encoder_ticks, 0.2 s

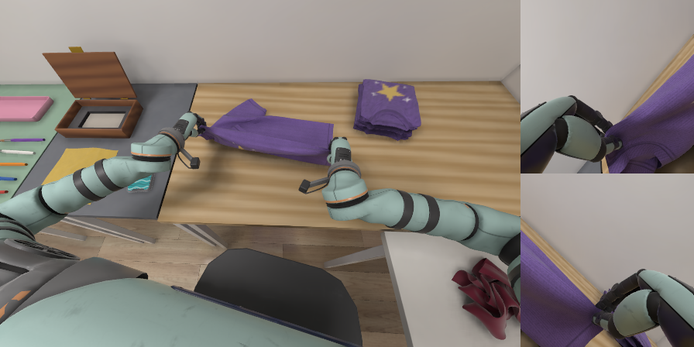R joints 56 41 -72 126 23 -113 126, 486 -76 91, 53 0 -85, 85 0 53, 1, tips 15 35 103, 19 49 106, 8 48 106. L joints 6 65 -19 129 10 -57 86, 486 312 91, 53 0 -85, -85 0 -53, 0, tips 17 -37 104, 18 -49 106, 3 -40 103. Torso joints 213. Base. Head 15 52. Camera 146 20 536, 45 16 -88, 25 -97 -4
2682,2519,1225,3480,2309,760,3483,1,15,35,103,19,49,106,8,48,106,2122,2790,1828,3520,2162,1400,3022,0,17,-37,104,18,-49,106,3,-40,103,213,0,0,2048,2216,2644

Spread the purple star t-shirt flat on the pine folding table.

2657,2511,1204,3488,2276,742,3498,0,18,68,83,16,23,92,4,35,98,2079,2772,1831,3526,2104,1420,3032,0,18,-70,82,16,-21,91,4,-34,99,213,0,0,2048,2216,2644
